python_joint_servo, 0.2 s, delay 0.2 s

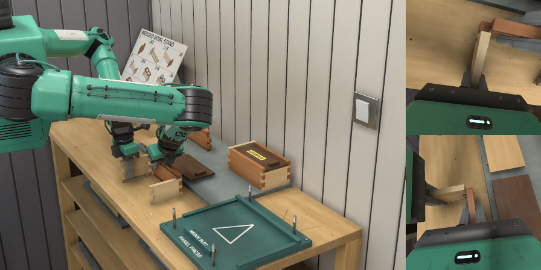R joints 80 9 -118 89 -79 25 -32, 489 147 49, -11 60 -79, 98 18 0, 12. L joints 77 40 -121 124 -128 66 106, 396 169 27, 9 2 -100, 18 -98 0, 11. Torso joints 773. Base. Camera 46 -1525 861, 31 87 -38, 94 -35 -2
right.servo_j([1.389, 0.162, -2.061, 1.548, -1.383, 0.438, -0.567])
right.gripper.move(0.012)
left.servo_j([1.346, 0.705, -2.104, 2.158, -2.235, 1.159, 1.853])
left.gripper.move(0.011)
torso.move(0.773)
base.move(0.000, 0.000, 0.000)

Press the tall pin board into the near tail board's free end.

right.servo_j([1.389, 0.162, -2.062, 1.547, -1.384, 0.437, -0.565])
right.gripper.move(0.000)
left.servo_j([1.348, 0.709, -2.103, 2.155, -2.235, 1.156, 1.848])
left.gripper.move(0.000)
